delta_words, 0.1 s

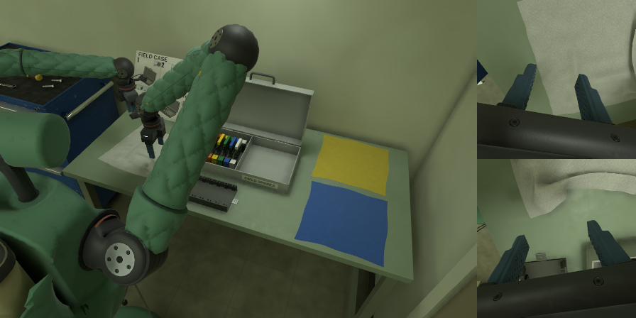R -299 867 984, 0 100 0, 24 0 97, 75. L -437 843 1190, 0 100 0, 59 0 -81, 50. Base. Camera 1835, 2 68 73, 100 -3 0

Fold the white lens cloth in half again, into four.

R right 1 away 3 tipaway 0 L left 15 near 4 cw 10 B500500500
